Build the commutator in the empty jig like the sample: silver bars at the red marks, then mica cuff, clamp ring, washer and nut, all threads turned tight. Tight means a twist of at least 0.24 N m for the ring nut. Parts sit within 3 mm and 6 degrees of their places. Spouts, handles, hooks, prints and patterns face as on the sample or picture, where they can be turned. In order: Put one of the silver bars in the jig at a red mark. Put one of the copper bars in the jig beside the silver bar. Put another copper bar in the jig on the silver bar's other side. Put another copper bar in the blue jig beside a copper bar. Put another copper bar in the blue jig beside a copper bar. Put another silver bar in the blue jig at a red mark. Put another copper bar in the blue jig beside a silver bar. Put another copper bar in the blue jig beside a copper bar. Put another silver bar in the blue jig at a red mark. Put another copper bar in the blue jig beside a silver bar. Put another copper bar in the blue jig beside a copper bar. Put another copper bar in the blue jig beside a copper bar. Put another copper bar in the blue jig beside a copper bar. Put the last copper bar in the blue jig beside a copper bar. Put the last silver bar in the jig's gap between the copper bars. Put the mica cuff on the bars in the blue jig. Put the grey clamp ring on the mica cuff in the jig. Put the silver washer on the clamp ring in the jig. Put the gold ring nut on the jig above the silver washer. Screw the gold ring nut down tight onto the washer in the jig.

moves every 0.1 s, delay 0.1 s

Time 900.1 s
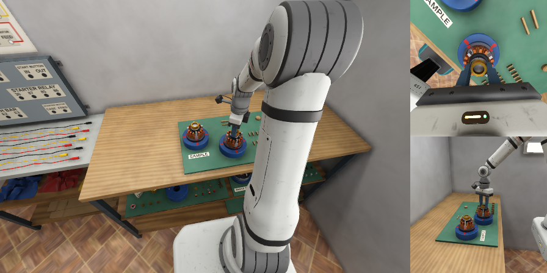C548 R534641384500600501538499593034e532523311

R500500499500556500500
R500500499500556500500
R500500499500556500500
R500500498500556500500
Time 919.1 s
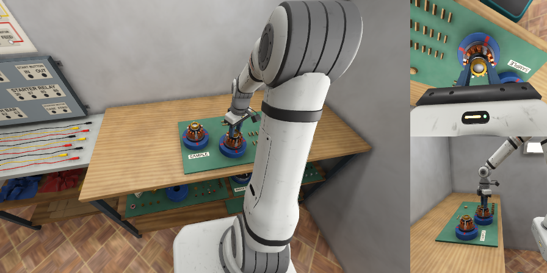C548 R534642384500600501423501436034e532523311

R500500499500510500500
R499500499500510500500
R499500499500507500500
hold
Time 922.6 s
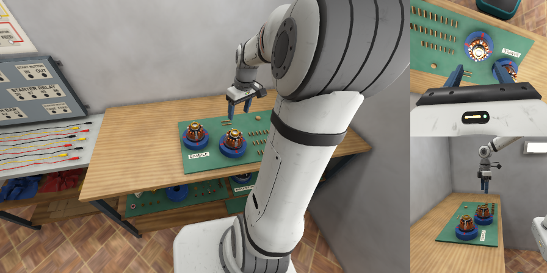C548 R535614384501600501415501447070e532518297

hold
hold
hold
hold
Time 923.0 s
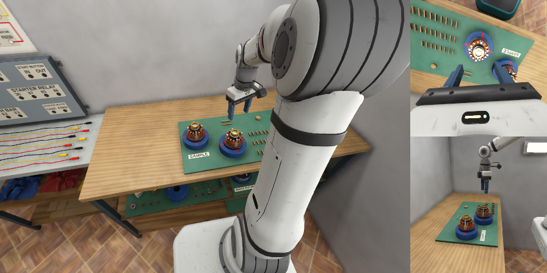C548 R535614384501600501415501447070e532518297

hold
hold
hold
hold
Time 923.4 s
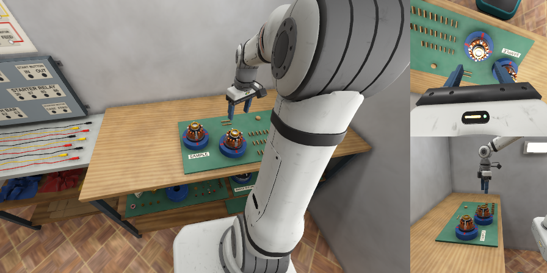C548 R535614384501600501415501447070e532518297

done
